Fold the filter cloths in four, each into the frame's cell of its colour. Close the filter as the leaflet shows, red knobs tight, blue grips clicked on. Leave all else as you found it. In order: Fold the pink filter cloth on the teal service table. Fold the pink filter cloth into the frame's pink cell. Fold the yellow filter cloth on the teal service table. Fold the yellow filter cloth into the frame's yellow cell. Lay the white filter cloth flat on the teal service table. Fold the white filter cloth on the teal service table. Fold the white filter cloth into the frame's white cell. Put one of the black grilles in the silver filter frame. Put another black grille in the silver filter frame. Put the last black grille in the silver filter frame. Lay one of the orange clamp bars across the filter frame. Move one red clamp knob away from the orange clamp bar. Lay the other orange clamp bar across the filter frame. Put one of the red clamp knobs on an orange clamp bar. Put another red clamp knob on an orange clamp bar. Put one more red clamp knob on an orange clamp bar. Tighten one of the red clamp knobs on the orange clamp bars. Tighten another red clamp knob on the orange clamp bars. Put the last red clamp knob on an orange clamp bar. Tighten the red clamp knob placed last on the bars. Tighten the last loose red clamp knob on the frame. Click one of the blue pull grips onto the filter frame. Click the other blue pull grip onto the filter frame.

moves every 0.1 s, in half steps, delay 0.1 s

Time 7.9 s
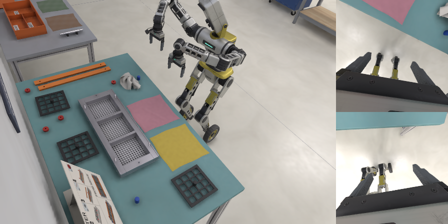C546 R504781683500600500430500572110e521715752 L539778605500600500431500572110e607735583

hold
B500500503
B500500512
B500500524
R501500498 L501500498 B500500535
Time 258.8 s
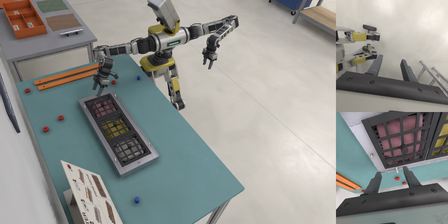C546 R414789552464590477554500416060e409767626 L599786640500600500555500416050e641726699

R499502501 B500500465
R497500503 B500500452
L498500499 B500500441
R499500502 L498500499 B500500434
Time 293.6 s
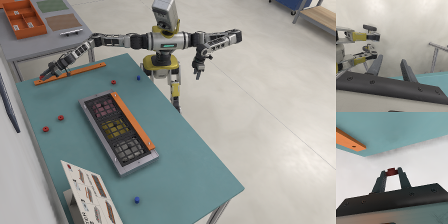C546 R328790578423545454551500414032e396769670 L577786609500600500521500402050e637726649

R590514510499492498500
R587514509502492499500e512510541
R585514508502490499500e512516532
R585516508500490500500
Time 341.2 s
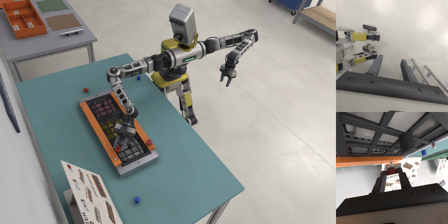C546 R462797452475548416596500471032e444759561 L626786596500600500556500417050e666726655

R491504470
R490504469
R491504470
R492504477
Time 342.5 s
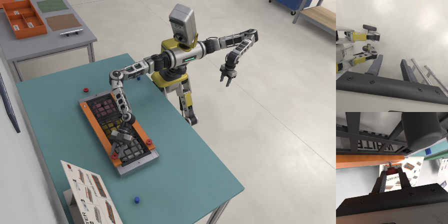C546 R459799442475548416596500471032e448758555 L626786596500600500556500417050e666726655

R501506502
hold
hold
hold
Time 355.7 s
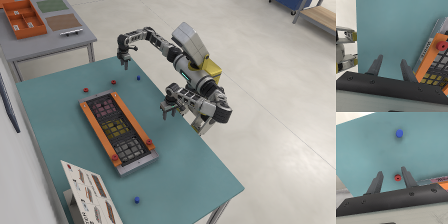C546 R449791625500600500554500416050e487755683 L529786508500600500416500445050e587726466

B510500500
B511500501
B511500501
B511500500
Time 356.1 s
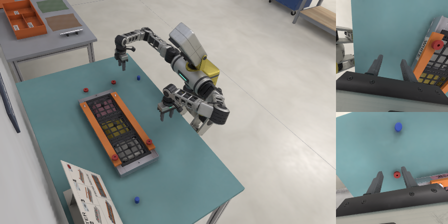C546 R445791622500600500554500416050e482755681 L525786505500600500416500445050e584726463

B510500500
B510500500
B510500500
B509500500
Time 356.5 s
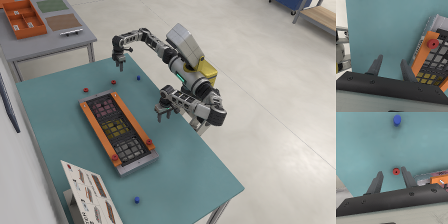C546 R441791620500600500554500416050e479755678 L521786503500600500416500445050e580726461

B508500501
B508500501
B507500500
B506500500
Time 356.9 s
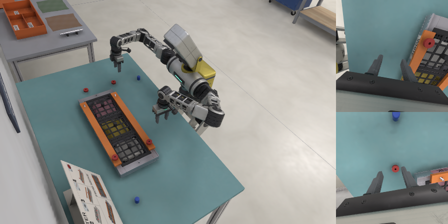C546 R438791618500600500555500416050e476755676 L518786501500600500417500445050e577726459

B505500500
B504500500
hold
B501500500
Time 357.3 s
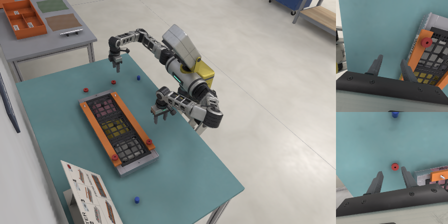C546 R437791617500600500555500416050e474755675 L517786500500600500417500445050e576726458

hold
hold
hold
hold
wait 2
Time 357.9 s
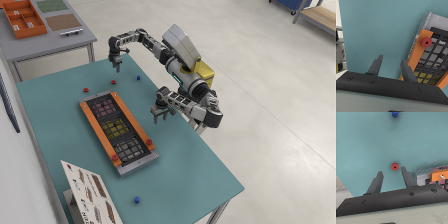C546 R437791617500600500555500416050e474755675 L517786500500600500417500445050e576726458

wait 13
E500506
E500527
E500558
E500586
E500600
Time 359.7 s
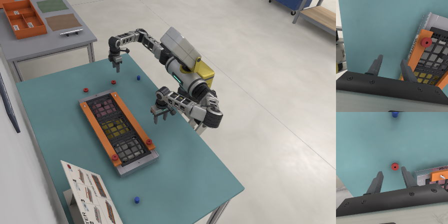C546 R437791617500600500555500416050e474755675 L517786500500600500417500445050e576726458

E500593
E500566
hold
hold
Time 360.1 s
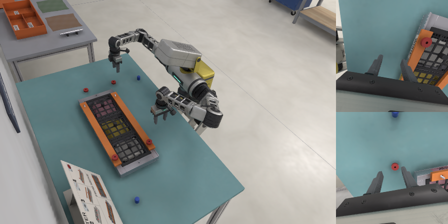C546 R437791617500600500555500416050e474755675 L517786500500600500417500445050e576726458

hold
hold
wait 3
E500487
E500461
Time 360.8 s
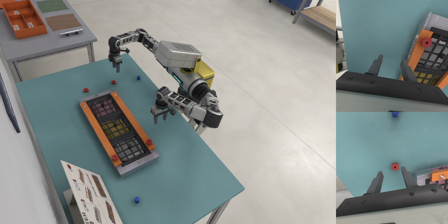C546 R437791617500600500555500416050e474755675 L517786500500600500417500445050e576726458

E500431
E500410
E500410
E500433
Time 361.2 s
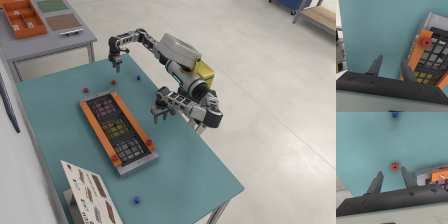C546 R437791617500600500555500416050e474755675 L517786500500600500417500445050e576726458

hold
hold
hold
hold
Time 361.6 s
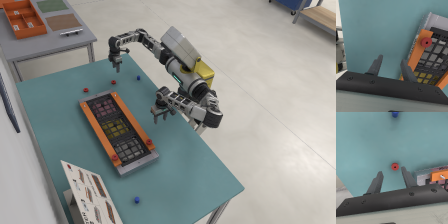C546 R437791617500600500555500416050e474755675 L517786500500600500417500445050e576726458

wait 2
R498502499 L500500500500498500500
R496510495500498500500 L498500496500492500500
R492520490500496500500 L497500493500484500500
R487528487500496500500 L495500490500474500500
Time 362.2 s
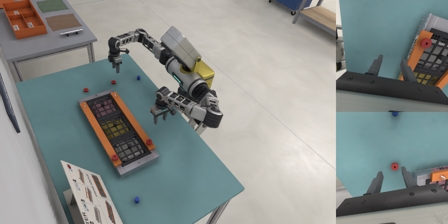C546 R436793616500600500556500417050e474756675 L516786499500600500420500440050e576726458

R485534486500494500500 L493500488500468500500
R485538486500494500500 L493502488500466500500
R489540488500494500500 L493502488500466500500
R492540490500494500500 L494500487500464500500
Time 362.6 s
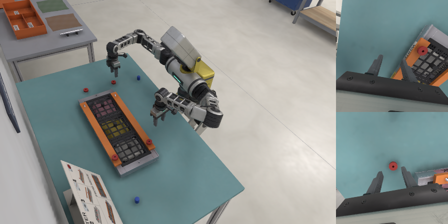C546 R433801613500600500559500419050e471756673 L515787496500600500437500422050e576726458

R494540494500496500500 L494500487500464500500
R496540495500496500500 L493502488500466500500e502492504
R498542496 L493502488500466500500
R498544499500496500500 L493502488500466500500
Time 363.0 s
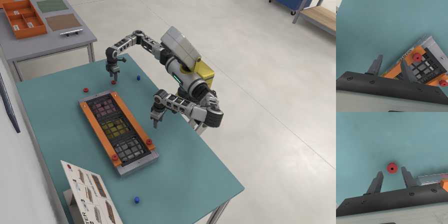C546 R432811611501600500562500421050e471758672 L514787494500600500460500408050e577725459

R498540499 L496502488500468500500
R499532497 L497502491500476500500
R500522500499498502500 L497502493500484500500
R500510500 L498500496500492500500
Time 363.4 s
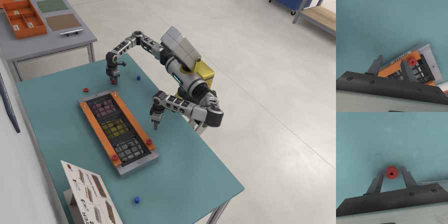C546 R432818611500600500563500423050e470759672 L513787492500600500478500402050e577725459

hold
hold
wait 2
R500500500500500500470
hold
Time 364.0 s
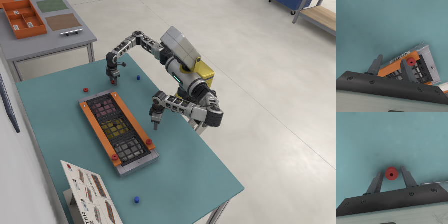C546 R432818611500600500563500423050e471759672 L513787492500600500479500402050e577725459

hold
hold
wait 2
R500486500500498500500 L499502497500490500500
R499472497500496500500 L497502493500480500500
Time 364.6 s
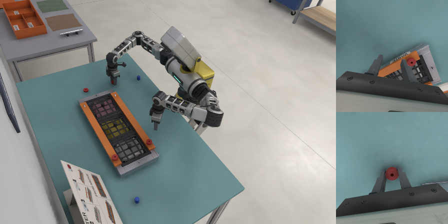C546 R432818611500600500564500423032e471759672 L513787492500600500480500402050e577725459

R502460494500494500500 L495502490500474500500
R502456489500492500500 L493504488500468500500
R504458483501488498500 L493504488500466500500
R506464480501486498500 L493504488500466500500e499490504
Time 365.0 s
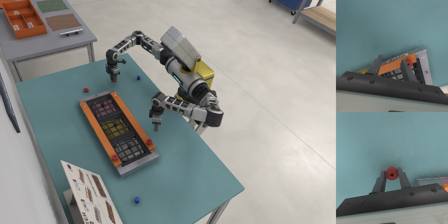C546 R432809609500600500568500426032e469758671 L512788489500600500501500400050e577725459

R507470474500486500500 L493504488500466500500
R510472466500486500500 L494504487498464499500
R513474458500484500500 L494506487500464500500
R516476453500484500500e476488470 L494506487500466500500
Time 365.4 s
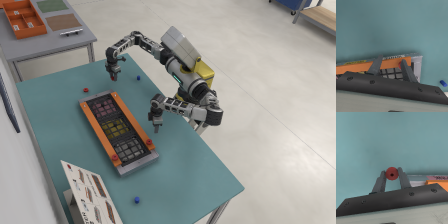C546 R434802603500600500575500434032e465756666 L510789487500600500527500404050e576724459

R518478450500484500500e476486468 L493506488500466500500
R517484449500484500500 L493506488500466500500
R514490452498484499500 L494506487500466500500
R513492454498484499500 L494504487499466502500
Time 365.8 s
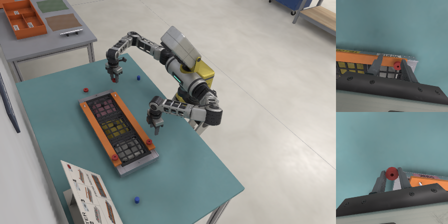C546 R438798592500600500583500444032e460754659 L509790484500600500551500414050e576723459

R512496455500484500500 L493504488500466500500
R512500455500484500500 L493506488500466500500
R511502457500484500500 L493508488500466500500
R510504459500484500500 L494508487500466500500
